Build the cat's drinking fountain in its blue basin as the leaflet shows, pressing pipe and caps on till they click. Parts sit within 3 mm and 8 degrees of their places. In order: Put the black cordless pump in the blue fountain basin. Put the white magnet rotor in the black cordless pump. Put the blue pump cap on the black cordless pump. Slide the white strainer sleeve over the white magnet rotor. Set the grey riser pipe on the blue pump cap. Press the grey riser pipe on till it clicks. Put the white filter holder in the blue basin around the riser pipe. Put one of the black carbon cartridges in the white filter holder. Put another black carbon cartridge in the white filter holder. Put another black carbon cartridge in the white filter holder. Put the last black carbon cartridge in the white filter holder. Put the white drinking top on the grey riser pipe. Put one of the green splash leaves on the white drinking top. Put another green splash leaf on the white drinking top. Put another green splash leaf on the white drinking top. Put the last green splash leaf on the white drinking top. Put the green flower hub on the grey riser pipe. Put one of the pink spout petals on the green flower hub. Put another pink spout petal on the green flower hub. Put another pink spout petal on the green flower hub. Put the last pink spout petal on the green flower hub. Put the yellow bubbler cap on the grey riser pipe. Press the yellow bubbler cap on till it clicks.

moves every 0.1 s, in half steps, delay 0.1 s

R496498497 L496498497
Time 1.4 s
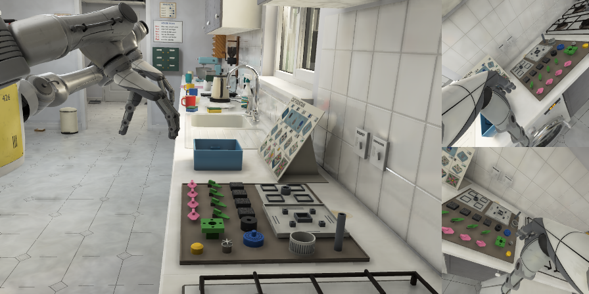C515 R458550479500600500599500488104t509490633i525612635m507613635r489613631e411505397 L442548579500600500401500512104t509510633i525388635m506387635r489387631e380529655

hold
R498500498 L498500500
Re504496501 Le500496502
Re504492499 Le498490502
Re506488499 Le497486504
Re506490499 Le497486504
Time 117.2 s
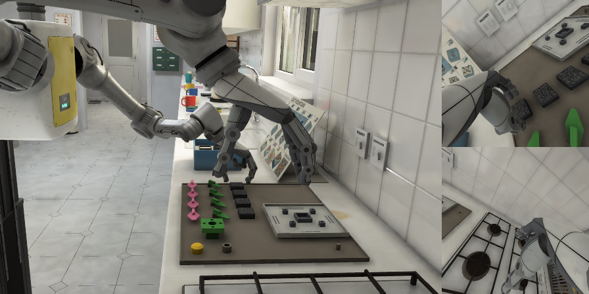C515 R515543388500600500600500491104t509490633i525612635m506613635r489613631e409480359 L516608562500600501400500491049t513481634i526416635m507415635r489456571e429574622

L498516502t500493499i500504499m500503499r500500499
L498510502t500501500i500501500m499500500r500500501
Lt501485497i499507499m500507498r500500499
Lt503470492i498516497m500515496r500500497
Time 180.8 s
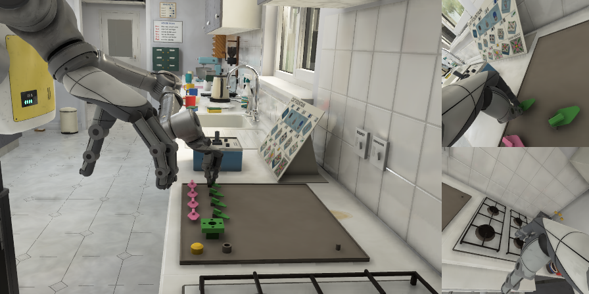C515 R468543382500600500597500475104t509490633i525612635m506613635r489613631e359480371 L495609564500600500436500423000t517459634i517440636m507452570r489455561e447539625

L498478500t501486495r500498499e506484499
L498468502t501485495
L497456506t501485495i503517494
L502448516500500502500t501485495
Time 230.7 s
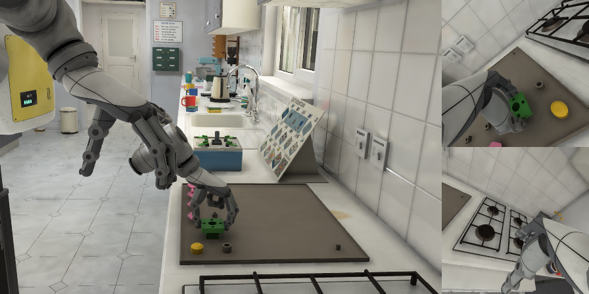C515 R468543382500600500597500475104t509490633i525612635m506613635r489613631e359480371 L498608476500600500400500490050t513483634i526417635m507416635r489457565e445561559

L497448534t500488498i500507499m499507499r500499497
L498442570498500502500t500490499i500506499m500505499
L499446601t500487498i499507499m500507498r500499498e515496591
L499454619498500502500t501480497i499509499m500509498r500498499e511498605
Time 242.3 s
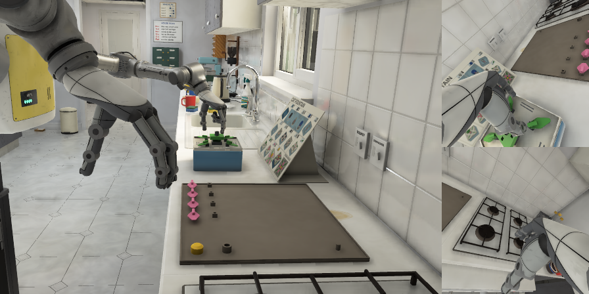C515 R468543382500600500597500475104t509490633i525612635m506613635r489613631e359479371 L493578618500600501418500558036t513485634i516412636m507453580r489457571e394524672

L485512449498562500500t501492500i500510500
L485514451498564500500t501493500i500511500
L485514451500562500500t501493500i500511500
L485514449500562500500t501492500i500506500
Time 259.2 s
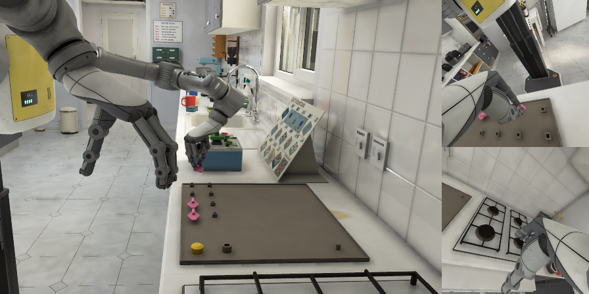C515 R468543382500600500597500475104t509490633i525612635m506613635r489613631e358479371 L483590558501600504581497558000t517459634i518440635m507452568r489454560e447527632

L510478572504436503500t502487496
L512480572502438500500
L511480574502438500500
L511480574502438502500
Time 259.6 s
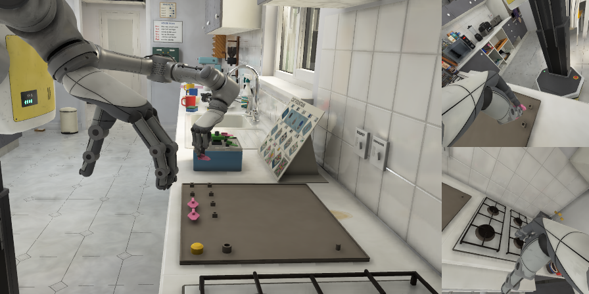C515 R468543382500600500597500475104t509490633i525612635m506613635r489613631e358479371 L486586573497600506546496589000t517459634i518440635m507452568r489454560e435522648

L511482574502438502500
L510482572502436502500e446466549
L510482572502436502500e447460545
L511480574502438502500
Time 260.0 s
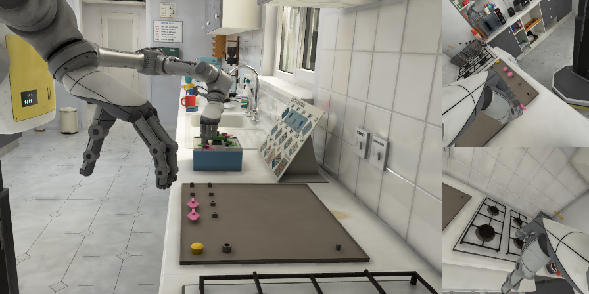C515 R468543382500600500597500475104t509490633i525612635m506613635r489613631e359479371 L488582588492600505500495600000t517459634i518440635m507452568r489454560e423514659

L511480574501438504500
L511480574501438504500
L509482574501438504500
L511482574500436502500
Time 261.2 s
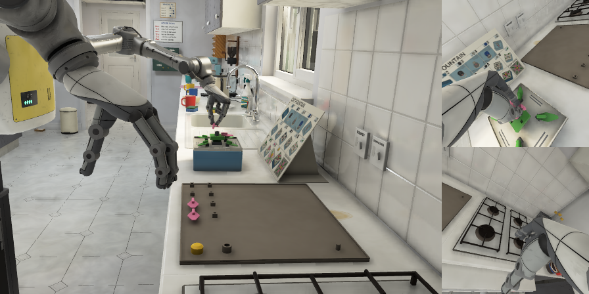C515 R468543382500600500597500475104t509490633i525612635m506613635r489613631e359480371 L496573635486598487402489517000t517459634i518440635m507452568r489454560e396497671

L507526551500460502500
L502536529500482500500e508512499
L501526510
hold
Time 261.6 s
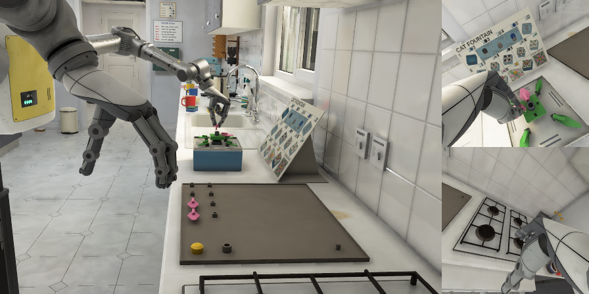C515 R468542383500600500597500475104t509490633i525612635m506613635r489613631e359480371 L498578644489598482401487493000t517459634i518440635m507452568r489454560e396498672

hold
hold
hold
hold
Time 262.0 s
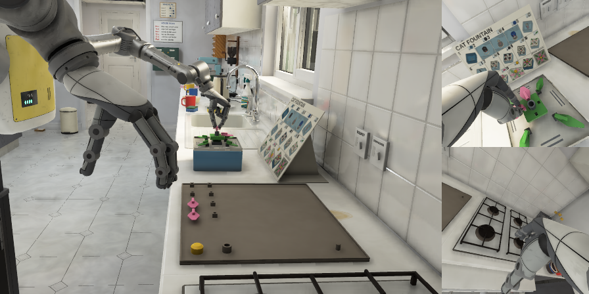C515 R468543382500600500597500475104t509490633i525612635m506613635r489613631e359480371 L498578644489598483401488493000t517459634i518440635m507452568r489454560e396498672

L496500501502496498500
L494500501505492497500
L494502501505494497500
L496508499
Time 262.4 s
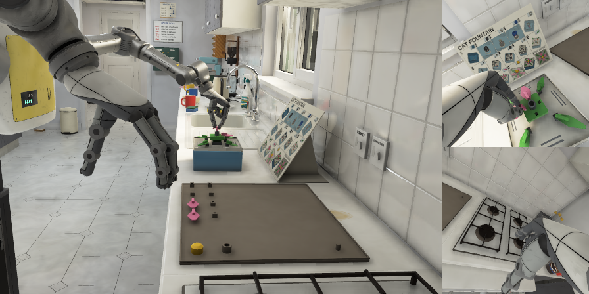C515 R468543382500600500597500475104t509490633i525612635m506613635r489613631e359480371 L498579644491598484401490489000t517459634i518440635m507452568r489454560e395498672

L498510500
L498508500
L498506500
L498504502
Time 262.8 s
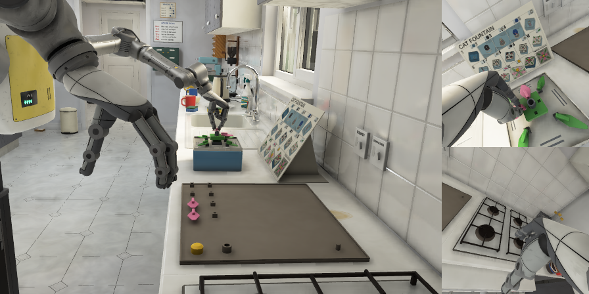C515 R468543382500600500597500475104t509490633i525612635m506613635r489613631e359480371 L497580644492598485401490489000t517459634i518440635m507452568r489454560e395499672

L499504504
L501504506502500498500
L498502502511500494500
L495500493522500489500
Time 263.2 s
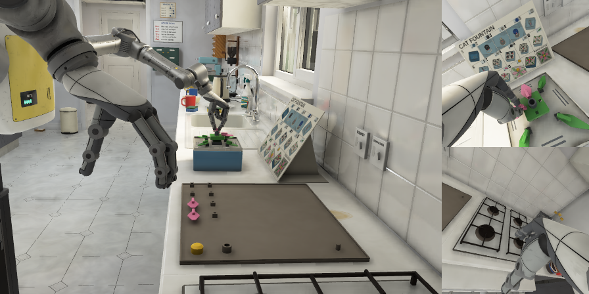C515 R468543382500600500597500475104t509490633i525612635m506613635r489613631e359480371 L498581645493599486401491489000t517459634i518440635m507452568r489454560e395500672

L492498489526500486500t504486495
L490498486522500485500
L491498491
hold
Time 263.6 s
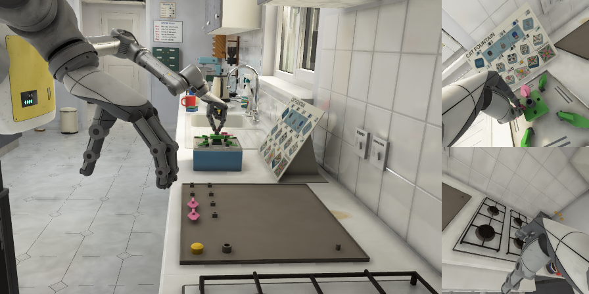C515 R468543382500600500597500475104t509490633i525612635m506613635r489613631e359480371 L497581644502600503401502488000t517459634i518440635m507452568r489454560e393501673

L498500502500500500500
L498500502
hold
hold
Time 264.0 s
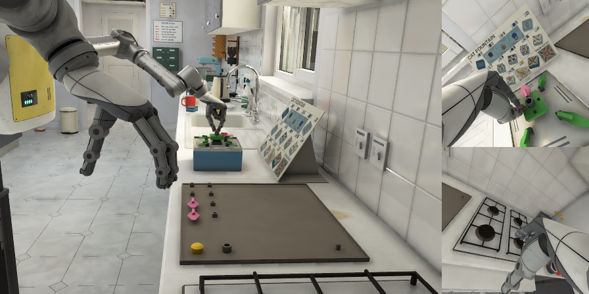C515 R468543382500600500597500475104t509490633i525612635m506613635r489613631e359480371 L497581644502600503401503488000t517459634i518440635m507452568r489454560e393501673

Lt504486495
Lt504486495
Lt504486495
Lt504486495
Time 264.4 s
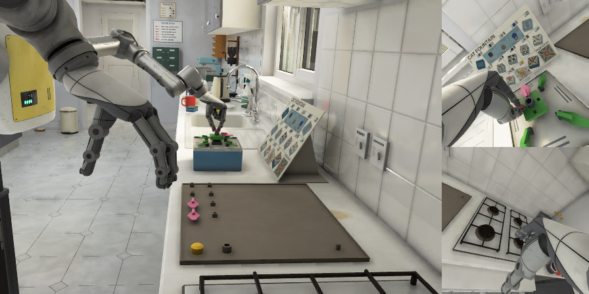C515 R468543382500600500597500475104t509490633i525612635m506613635r489613631e359480371 L497581644502600503401503488000t517459634i518440635m507452568r489454560e393501673

Lt504486495
Lt504486495
Lt504486495
L496500497508498499500t505486495
L495506495518496499500t505486495
L495508493520496499500t505486495
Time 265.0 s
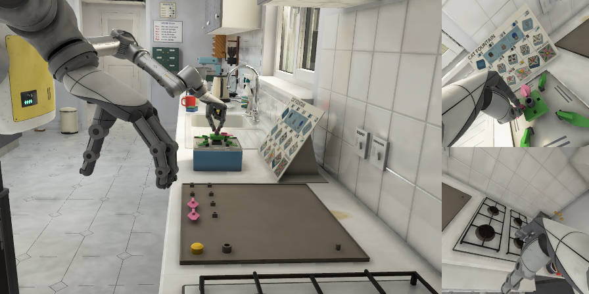C515 R468543382500600500597500475104t509490633i525612635m506613635r489613631e359480371 L497581644503600507401503487000t517459634i518440635m507452568r489454560e394503673

L497508495t505487495
L498504500t505487495
L498502502t505487496
Lt505487496
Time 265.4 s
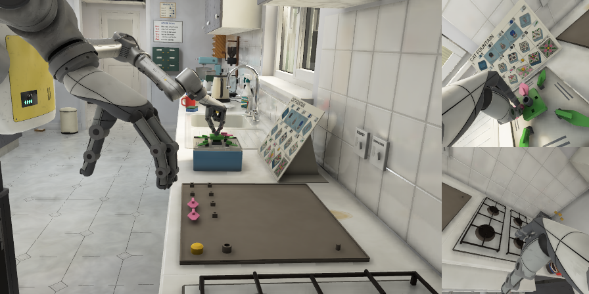C515 R468543382500600500597500475104t509490633i525612635m506613635r489613631e359480371 L497583643503599514401505486000t517459634i518440635m507452568r489454560e395505672

Lt505487496
Lt505486495
L498500500500500498500t503493498i501507498
L496498499t500501500i500501500
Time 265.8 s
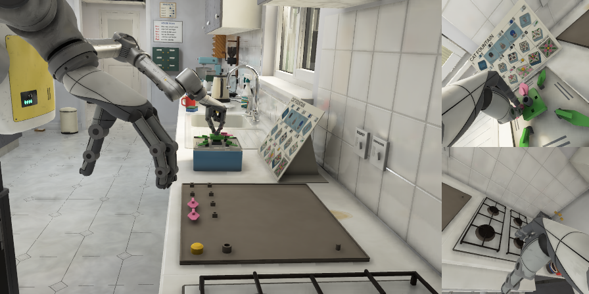C515 R468543382500600500597500475104t509490633i525612635m506613635r489613631e359480371 L497583643503599514401505486000t517459634i518440635m507452568r489454560e395505672

Li500499500
Lt500501500
Li500500499
Lt500501500i500499500
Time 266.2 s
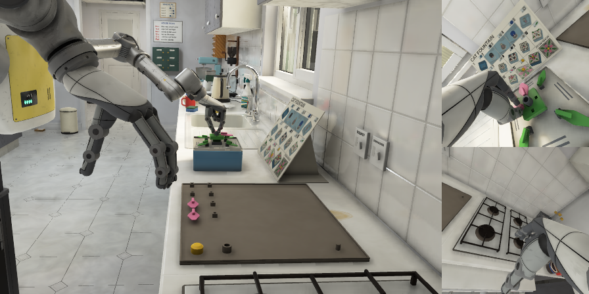C515 R468543382500600500597500475104t509490633i525612635m506613635r489613631e359480371 L497583643503599514401505486000t517461634i518438636m507452568r489454560e395505672

Lt499505500i499495500m500500501r500500501
L498498502t499508500i499491500m500500502r500502505
Lm500501508r500501506
Li499497500m500501505r500501506
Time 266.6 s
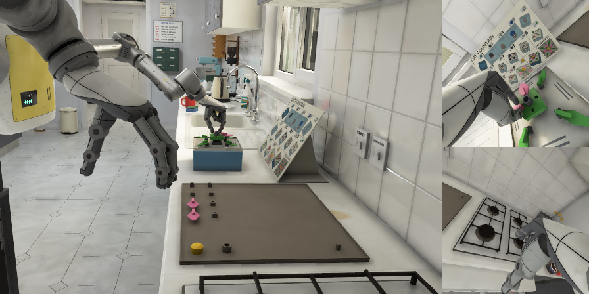C515 R468543382500600500597500475104t509490633i525612635m506613635r489613631e359480371 L497583643503599514401505486009t516467634i517431636m507452569r489455563e395505672

Lm500503505r500501506
Lm500502504
Lr500501503
hold
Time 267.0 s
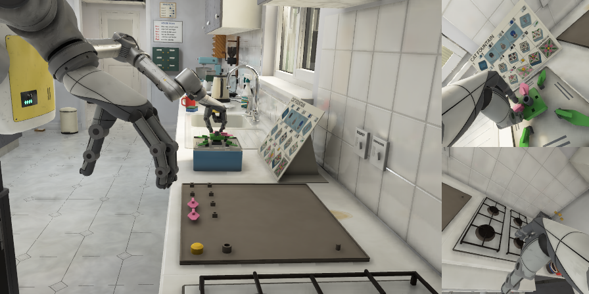C515 R468543382500600500597500475104t509490633i525612635m506613635r489613631e359480371 L497583643503599514401505486010t515469634i516430636m507455577r489456570e395505672

Lm499499502
hold
L498496500
L498494500m500499501
L498482500m500499501
L496462497m500499501
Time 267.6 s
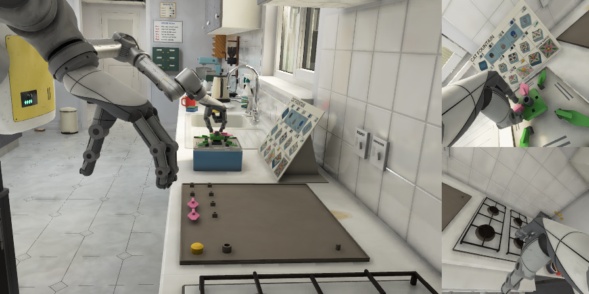C515 R468543382500600500597500475104t509490633i525612635m506613635r489613631e359480371 L497582643503599514401505486011t515469634i516430636m507454579r489457571e395504672

L494452471
L488460428498502502500
L485482393e538518491
L484502376496502501500
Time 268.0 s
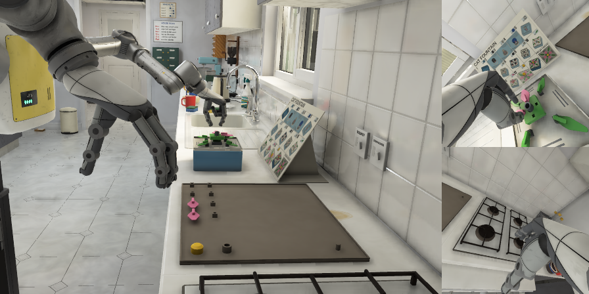C515 R468542382500600500597500475104t509490633i525612635m506613635r489613631e359480371 L495574633503599513401505487011t515469634i516430636m507453580r489457571e398503671

L484516374
L484522376496500501500
L482524376495502503500e574562462
L482526374495502503500
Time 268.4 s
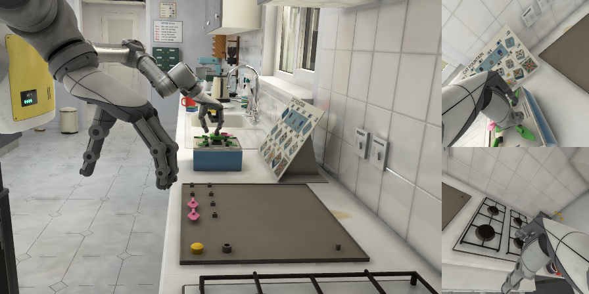C515 R468543382500600500597500475104t509490633i525612635m506613635r489613631e359480371 L492578606503599510401504487011t515469634i516430636m507453580r489457571e412516666

L482526374496502501500
L482526374496502501500
L482528376496502501500e576568424
L482528376496502501500e573562416
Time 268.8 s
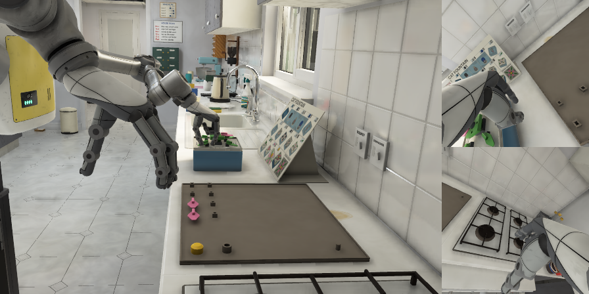C515 R468543382500600500597500475104t509490633i525612635m506613635r489613631e359480371 L489584579501600507401502488011t515469634i516430636m507453580r489457571e428531652

L484526376496502501500e568560409
L482528376496502501500e562558404
L482528376496502501500e555558397
L481530378496502501500e548552394
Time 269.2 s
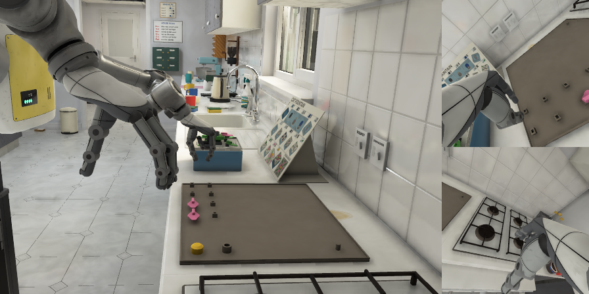C515 R468543382500600500597500475104t509490633i525612635m506613635r489613631e359479371 L486590552500600504401501489011t515469634i516430636m507453580r489457571e441543631

L484534385494502499500e537546396
L485538395e526544403
L486542417496500499500e513540421
L489540450e503528452
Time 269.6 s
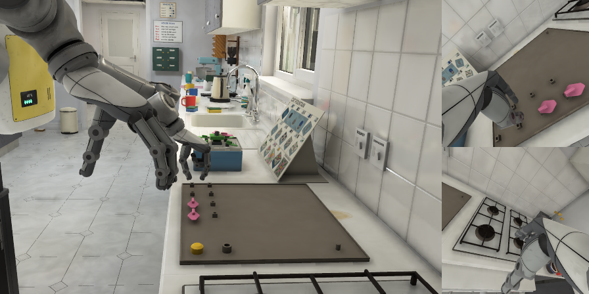C515 R468543382500600500597500475104t509490633i525612635m506613635r489613631e359479371 L483598528500600502401500490011t515469634i516430636m507453580r489457571e447553611

L495530479
L497514495498502500500
hold
hold
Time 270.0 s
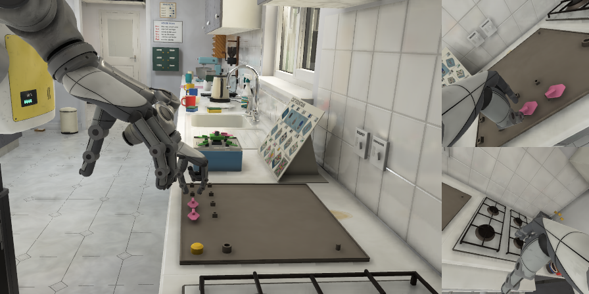C515 R468543382500600500597500475104t509490633i525612635m506613635r489613631e359479371 L482603522500600501400500491011t515469634i516430636m507453580r489457571e447555608

hold
L500498502
hold
L501498504
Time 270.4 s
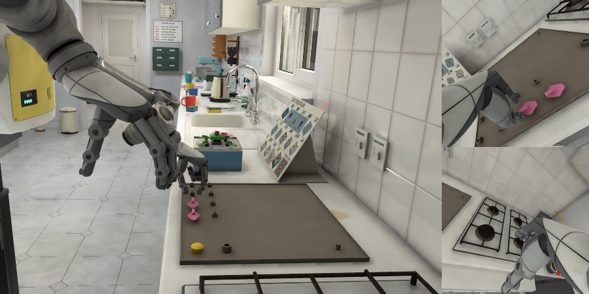C515 R468543382500600500597500475104t509490633i525612635m506613635r489613631e359479371 L482603522500600501400500491011t515469634i516430636m507453580r489457571e447555609

hold
hold
hold
L498508502t500498501i500504500
